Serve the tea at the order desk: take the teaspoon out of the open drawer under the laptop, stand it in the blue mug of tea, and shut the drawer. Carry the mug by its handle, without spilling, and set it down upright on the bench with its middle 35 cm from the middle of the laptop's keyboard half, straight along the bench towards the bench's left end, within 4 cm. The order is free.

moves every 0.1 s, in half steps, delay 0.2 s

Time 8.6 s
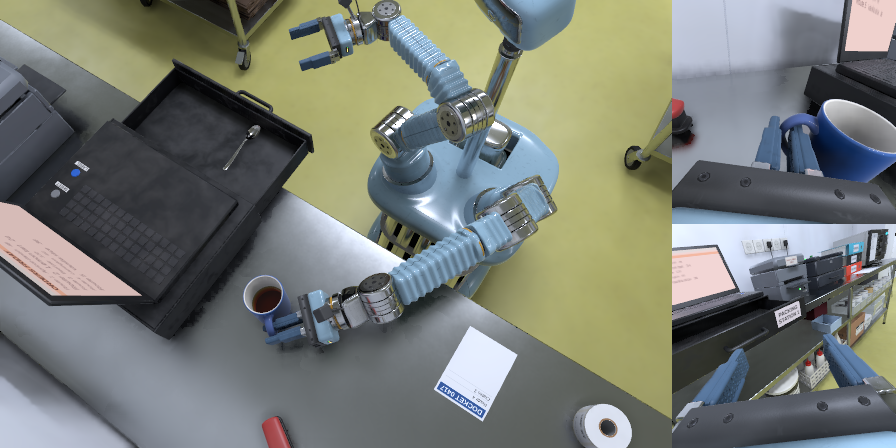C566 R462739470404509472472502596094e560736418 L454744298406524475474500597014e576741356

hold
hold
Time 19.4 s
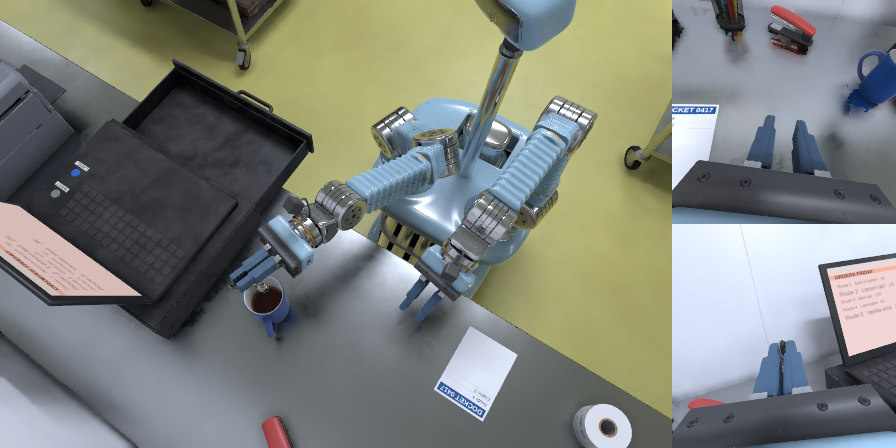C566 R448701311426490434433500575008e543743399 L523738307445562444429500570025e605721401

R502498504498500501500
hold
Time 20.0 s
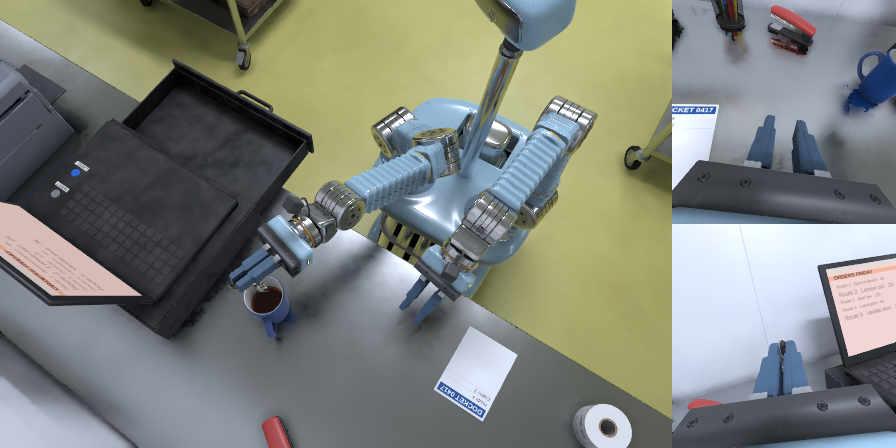C566 R447701311426489434433500575008e543743399 L523738307445562444429500570025e605721401

R501532502
R503546501501502497500e519504501
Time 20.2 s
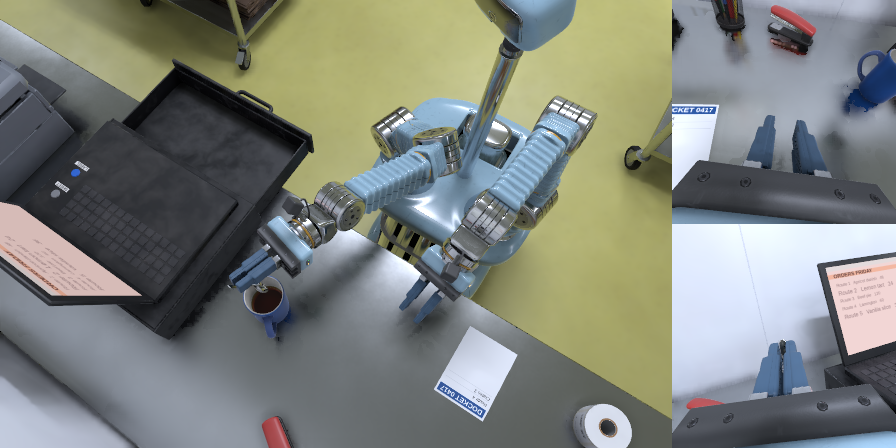C566 R447703311426489434433500575008e544743399 L523738307445562444429500570025e605721401

R500558500503502496500e519504501
R500562500504500495500e514498508
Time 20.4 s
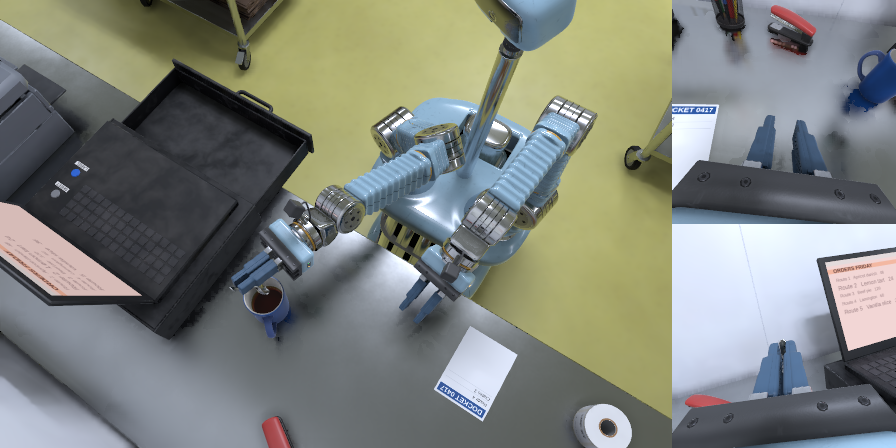C566 R447707311426489434433500575008e545742401 L523738307445562444429500570025e605721401

R496564502505500493500e505488518
R499558503505500493500e499484519
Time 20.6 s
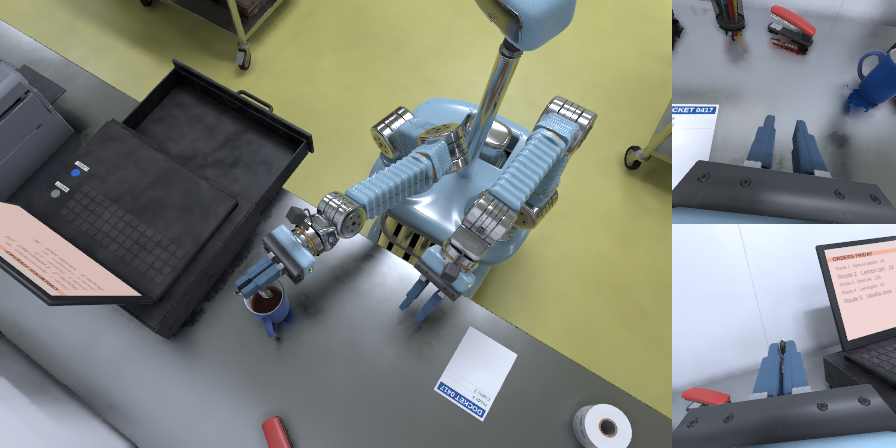C566 R448713311425491434434500575008e547742401 L523738307445562444429500570025e605721401

R499550503504500495500e494484519
R499538503e493484515
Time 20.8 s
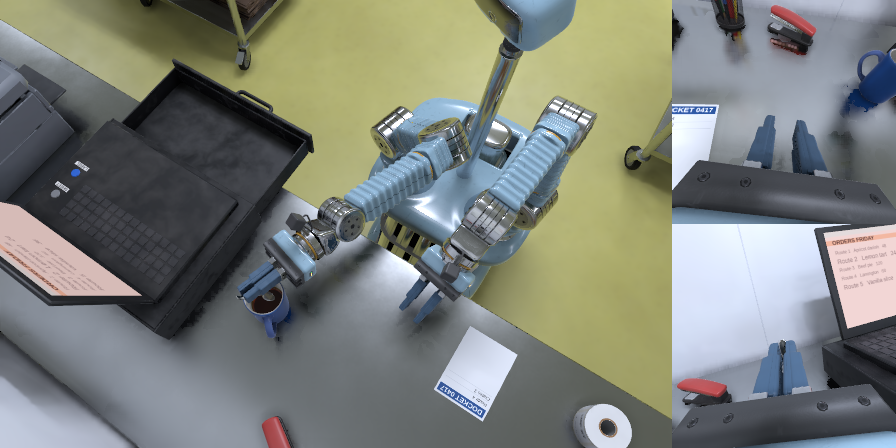C566 R447719311425494434434500575008e548741403 L523738307445562444429500570025e605721401

R499526503501500497500e490486515
R501514502e492490511
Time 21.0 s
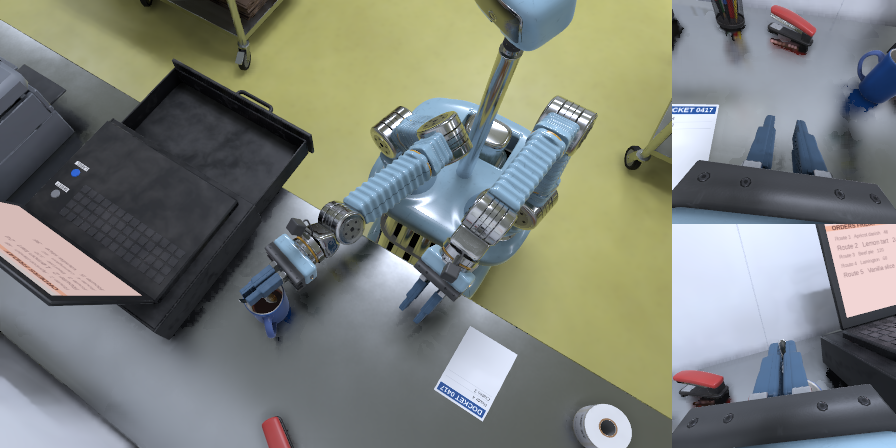C566 R447724311425495434434500575008e547739405 L523738307445562444429500570025e605721401

R501508502
R501502502500500500518
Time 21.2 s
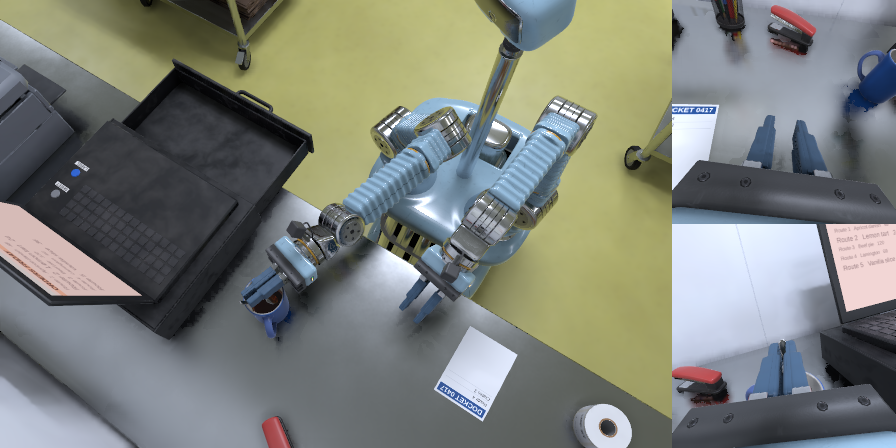C566 R447727311425496434434501575008e547738407 L523738307445562444429500570025e605721401

hold
hold
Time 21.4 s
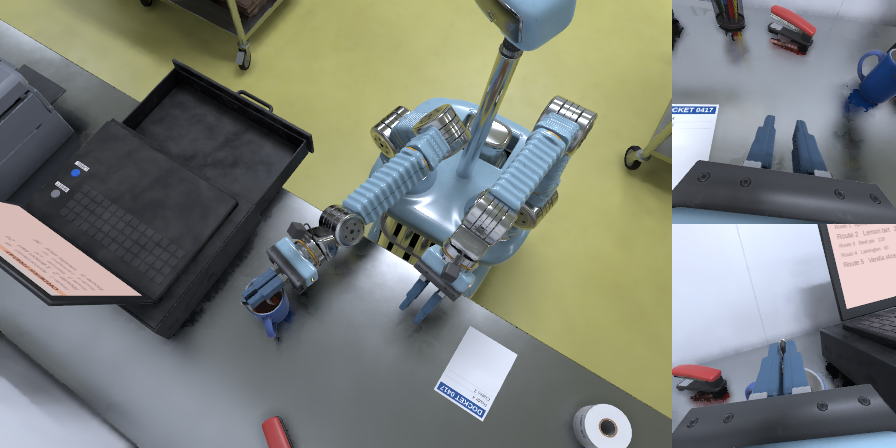C566 R447728311425496434434501575008e546737408 L523738307445562444429500570025e605721401

hold
hold
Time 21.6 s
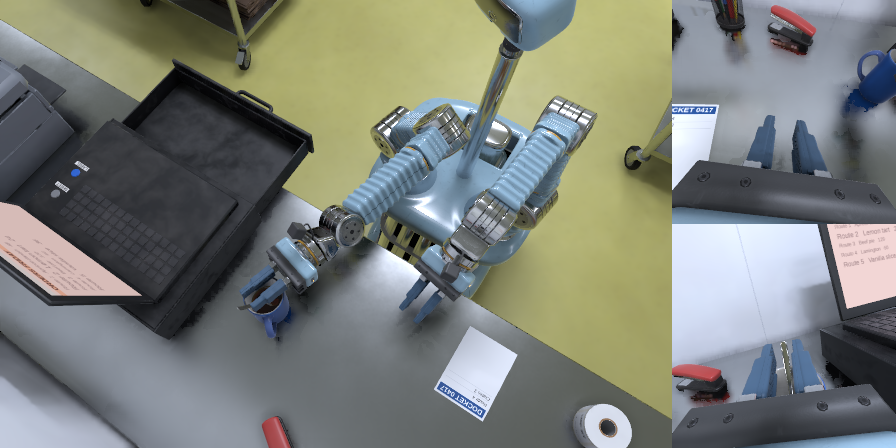C566 R447728311425496434434500575026e546737408 L523738307445562444429500570025e605721401

hold
hold
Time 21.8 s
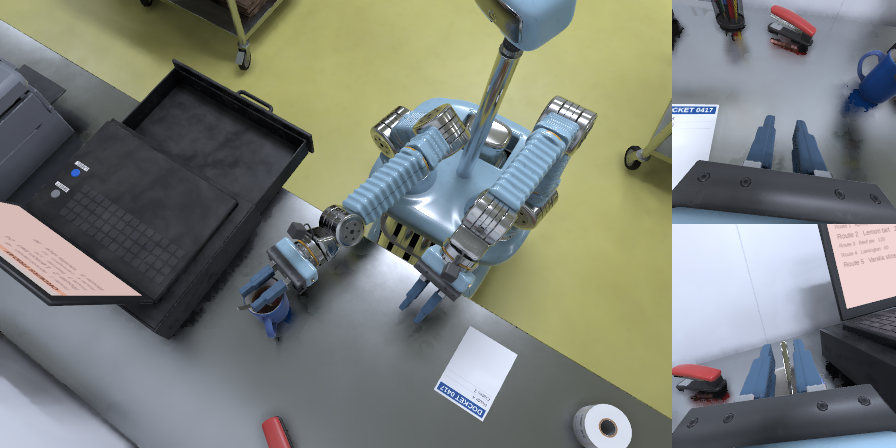C566 R447728311425496434434501575026e546737408 L523738307445562444429500570025e605721401

R508496510
R516492516
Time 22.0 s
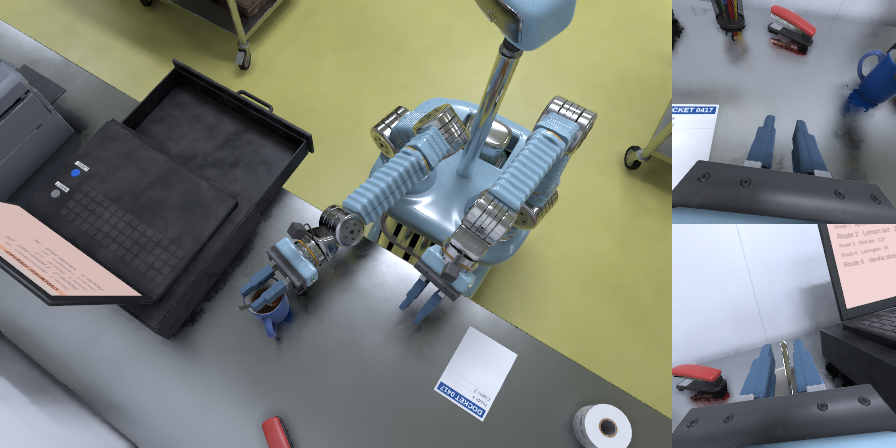C566 R447728311425496434434501575026e546737408 L523738307445562444429500570025e605721401

R529486528
R537482539
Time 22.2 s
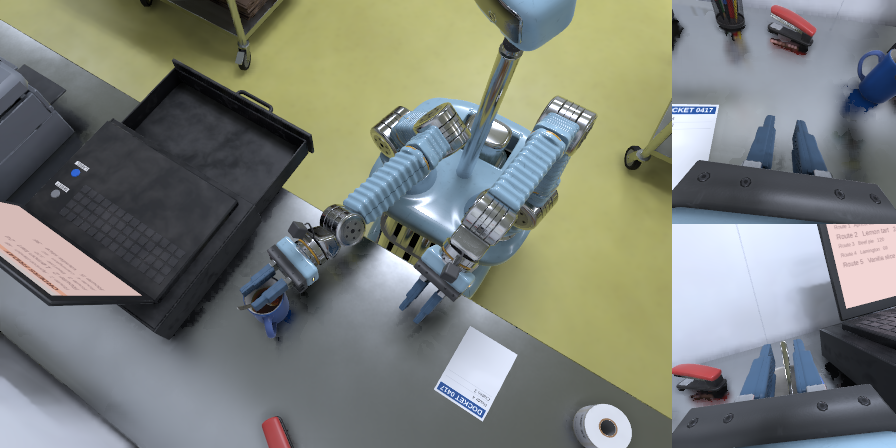C566 R448728312425496434434501575026e546736409 L523738307445562444429500570025e605721401

R541480558502498499500
R536480574504496495500
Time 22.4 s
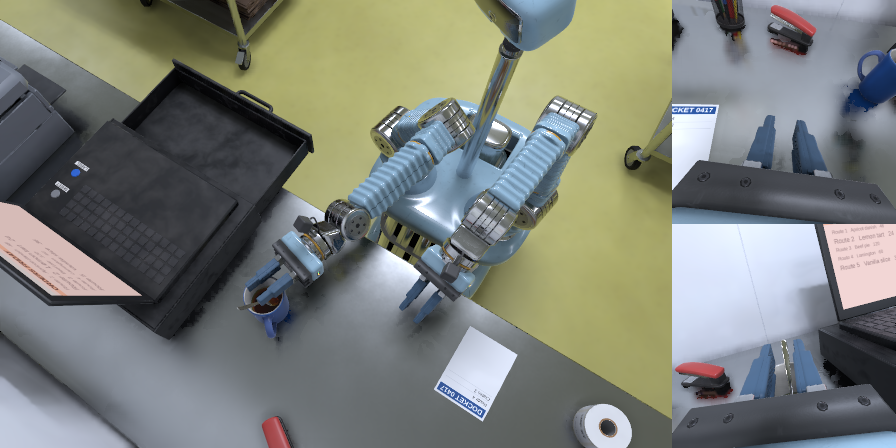C566 R451727314425496434434500575026e548735411 L523738307445562444429500570025e605721401

R523486592506496494500
R511490603508494493500
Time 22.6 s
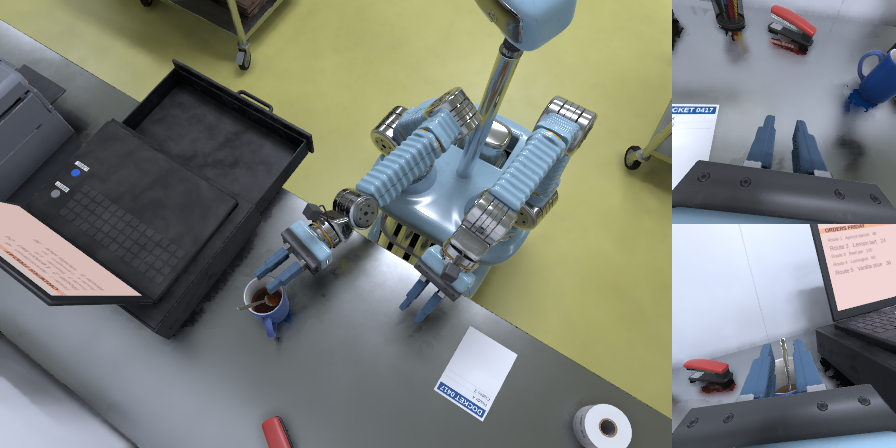C566 R455725320426497433433500574026e552733417 L523738307445562444428500570025e605721401

R502496613510492490500
R499500610511494487500
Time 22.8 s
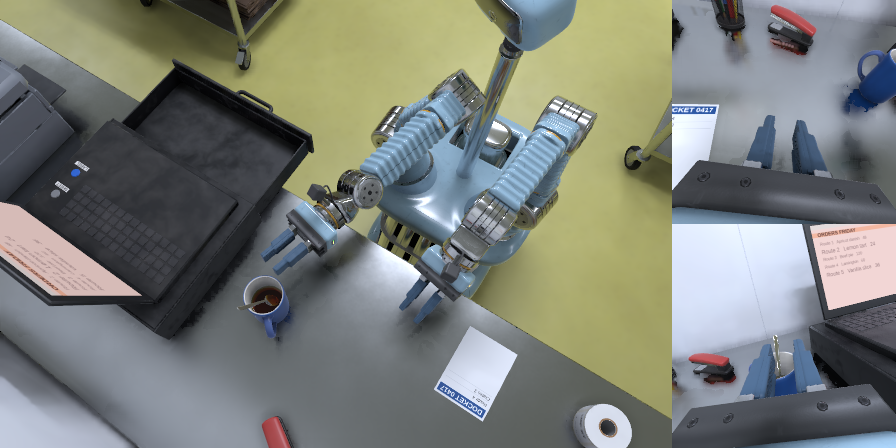C566 R458724330427500432432500573026e554730426 L523738307445562444428500570025e605721401

R499498573507496492500e515496549
Re504498523
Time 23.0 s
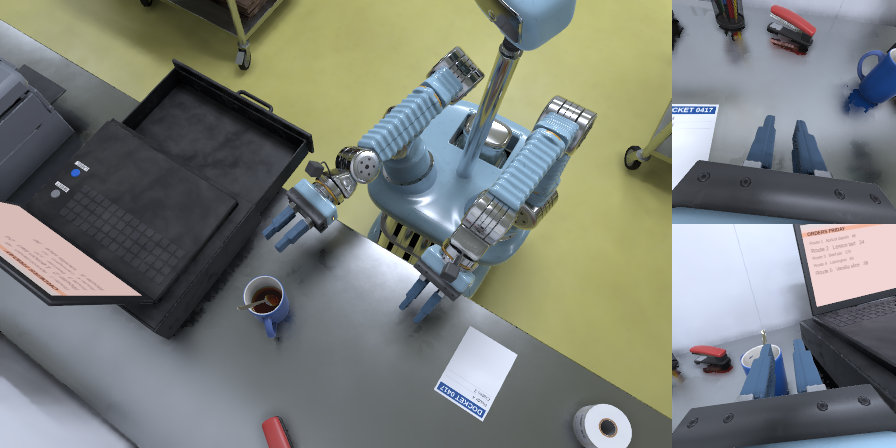C566 R458723341429505430429500571026e554726438 L523738307445562444429500570025e605721401

R499498514502500499474e498498513
R504498548506500494500e512502530
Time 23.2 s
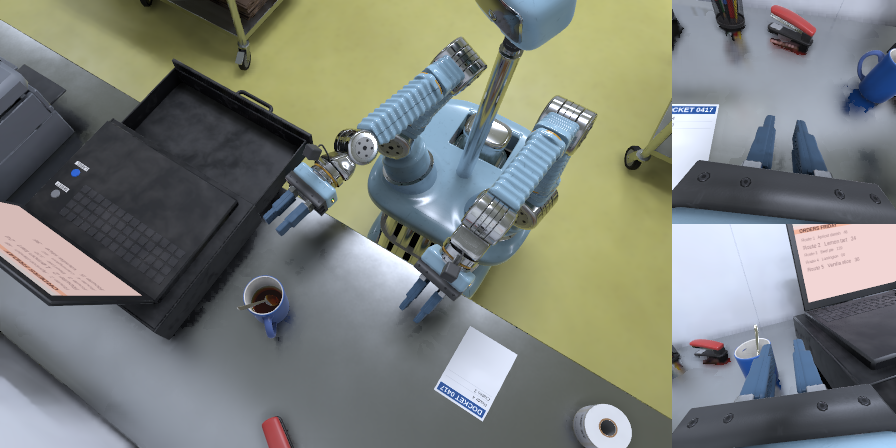C566 R458723347430508429428500570026e556726444 L523738307445562444428500570025e605721401

R509496591510496490500e527504554
R511494617514496488500e537510560
